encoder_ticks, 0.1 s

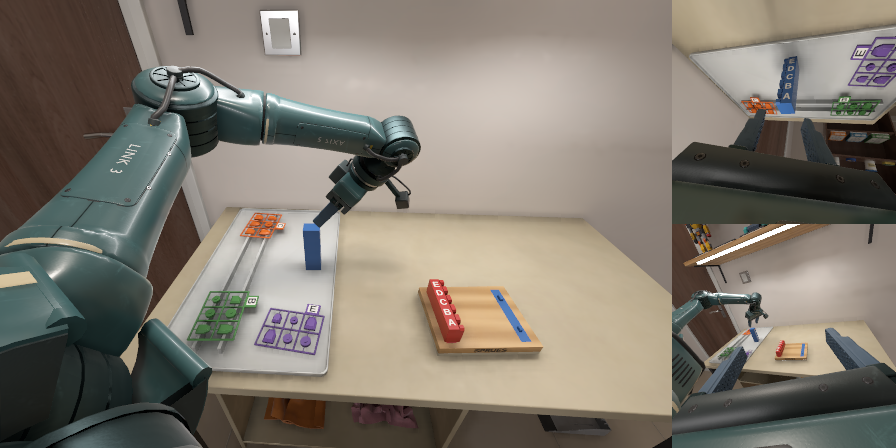R joints 5 34 64 138 -61 90 -13, 282 -301 342, 64 76 -7, 77 -64 1, 110. L joints 111 39 -118 88 -95 106 -38, 495 350 164, -10 60 -80, -99 -17 0, 51. Torso joints 316. Base. Head 35 35. Camera 101 51 481, 67 47 -57, 58 -82 0
2104,2439,2778,3619,1353,3067,1905,110,3312,2495,704,3049,962,3260,1611,51,316,0,0,2048,2448,2445

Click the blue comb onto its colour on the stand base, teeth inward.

2104,2440,2778,3619,1354,3067,1905,110,3273,2456,710,2957,994,3274,1664,51,316,0,0,2048,2447,2445
